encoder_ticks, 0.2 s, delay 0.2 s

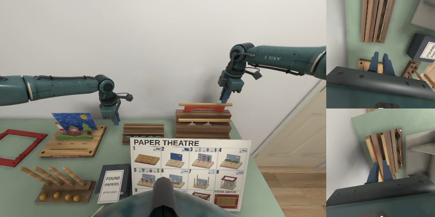R joints 106 36 -117 67 -71 79 -63, 579 -281 277, 0 0 -100, -100 1 0, 13. L joints 96 37 -115 82 98 -70 -48, 531 228 178, 0 0 -100, -100 1 0, 13. Torso joints 474. Base. Head 0 41. Camera 113 0 630, 75 0 -66, 0 -100 0
3255,2454,717,2809,1239,2952,1330,13,3138,2472,744,2980,3159,1255,1500,13,474,0,0,2048,2049,2518

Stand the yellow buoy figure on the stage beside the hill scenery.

3255,2454,717,2809,1239,2952,1330,13,3138,2472,744,2980,3159,1255,1500,13,474,0,-45,2049,2049,2518
